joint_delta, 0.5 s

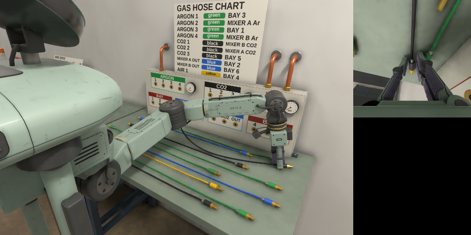R joints -7 96 81 73 -94 -88 0, 774 -356 23, 8 -20 -98, 93 38 0, 22. Torso joints 551. Base. Camera -8 -458 519, 73 55 -41, 60 -80 -1

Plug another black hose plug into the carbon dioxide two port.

R510498500488506506502478 B500500500
